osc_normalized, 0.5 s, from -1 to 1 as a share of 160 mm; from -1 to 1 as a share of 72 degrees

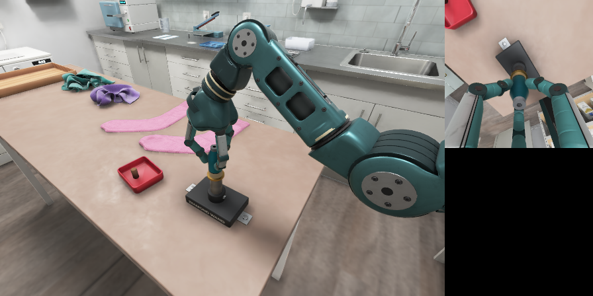R 645 -85 154, -1 0 -100, -93 -38 1, 25, tips 0 -20 152, 19 11 152, -18 10 152. Base. Camera 436 227 460, 42 -69 -60, -86 -51 -2

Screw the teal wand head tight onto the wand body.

[0.003, 0.002, 0.002, 0.000, -0.004, -0.227, 0.86, 0.000, 0.000, 0.000, 0.000, 0.000, 0.000, 0.007, 0.000, -0.006, 0.000, 0.000, 0.000]
